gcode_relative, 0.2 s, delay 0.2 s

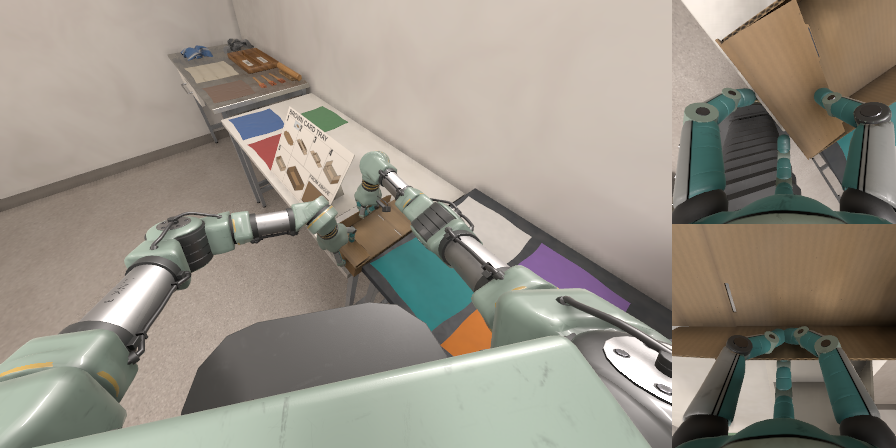R 636 -219 841, 6 3 -100, 6 100 3, 0, tips 0 -6 145, 6 3 145, -9 5 145. L 482 -97 864, 14 -27 -95, 43 -85 31, 74, tips 0 46 147, 38 -22 147, -39 -22 147. Base. Head -10 52. Camera 101 -14 1500, 60 -11 -79, -17 -98 0

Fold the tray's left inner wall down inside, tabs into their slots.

T1 G91 G1 X0.0 Y0.0 Z0.0 A0.0 B0.0 C0.0 S3.1
T2 G91 G1 X-0.2 Y-0.3 Z-2.7 A2.2 B1.1 C0.0 S73.4
T2 M100 (thumb) 0.0 6.1 1.4
T2 M100 (index) 11.1 -6.1 2.5
T2 M100 (middle) -9.7 -6.3 2.5
